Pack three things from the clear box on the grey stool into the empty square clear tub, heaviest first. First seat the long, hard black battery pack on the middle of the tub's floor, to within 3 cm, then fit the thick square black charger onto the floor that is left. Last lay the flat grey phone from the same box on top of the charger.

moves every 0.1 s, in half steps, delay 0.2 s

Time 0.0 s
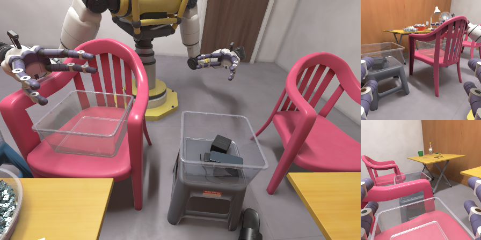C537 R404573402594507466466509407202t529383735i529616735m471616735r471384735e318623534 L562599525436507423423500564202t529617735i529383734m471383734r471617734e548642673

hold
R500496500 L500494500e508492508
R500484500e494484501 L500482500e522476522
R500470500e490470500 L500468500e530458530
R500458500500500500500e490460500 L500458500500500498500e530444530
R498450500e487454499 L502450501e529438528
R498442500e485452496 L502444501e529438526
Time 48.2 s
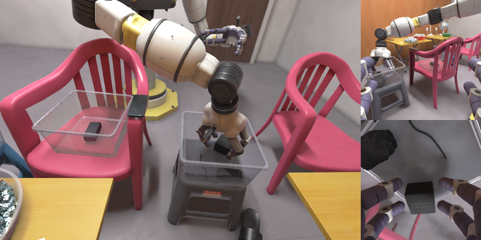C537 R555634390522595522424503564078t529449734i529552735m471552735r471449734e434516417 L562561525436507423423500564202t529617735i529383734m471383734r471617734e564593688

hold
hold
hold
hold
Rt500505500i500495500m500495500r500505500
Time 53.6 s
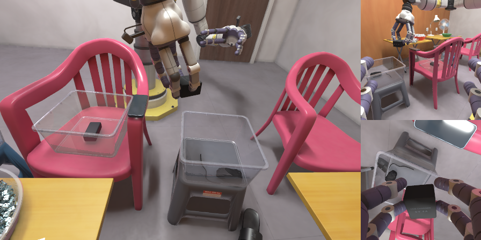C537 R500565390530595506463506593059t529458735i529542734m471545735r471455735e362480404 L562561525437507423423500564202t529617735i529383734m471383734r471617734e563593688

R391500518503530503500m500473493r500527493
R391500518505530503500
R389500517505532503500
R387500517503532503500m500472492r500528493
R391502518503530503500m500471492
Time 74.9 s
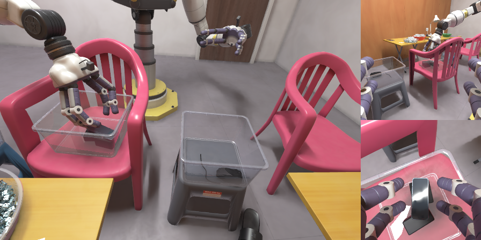C537 R429606395541590483458501409072t529451735i529549735m471549735r471451735e293486442 L562561525436506423423500564202t529617735i529383734m471383734r471617734e564593689

R491396504e476504530
R496404501e484504520
R500416500e492502510
R501434498e495502505
R502456500
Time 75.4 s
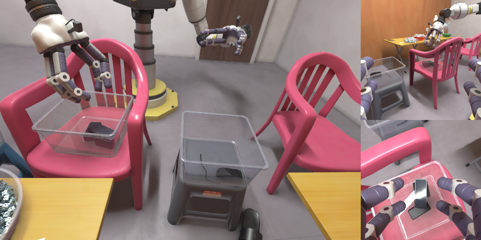C537 R427578396541590483458502409072t529451735i529549735m471549735r471451735e284486453 L562561525436506423423500564202t529617735i529383734m471383734r471617734e564593689

R504470499
R502486500
hold
hold
hold
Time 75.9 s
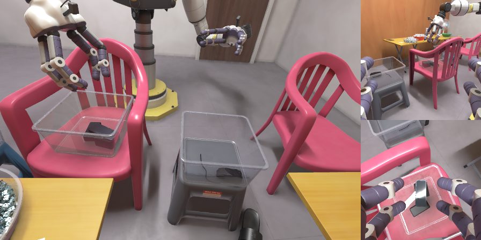C537 R427570396540590483458502409072t529451735i529549735m471549735r471451735e283486454 L562561525436507423423500564202t529617735i529383734m471383734r471617734e564593689

hold
hold
hold
hold
hold
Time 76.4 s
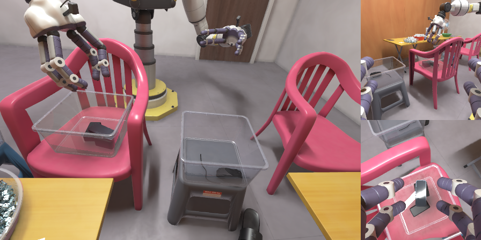C537 R427570396541590483458502409072t529451735i529549735m471549735r471451735e283486454 L562561525436507423423500564202t529617735i529383734m471383734r471617734e564593689

hold
hold
hold
hold
hold
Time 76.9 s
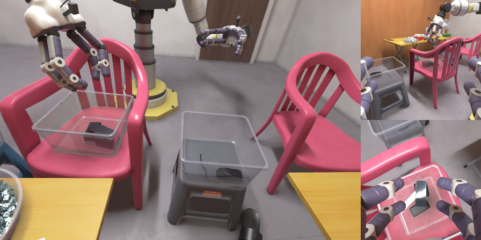C537 R427570396541590483458502409072t529451735i529549735m471549735r471451735e283486454 L562561525436507423423500564202t529617735i529383734m471383734r471617734e564593689

done
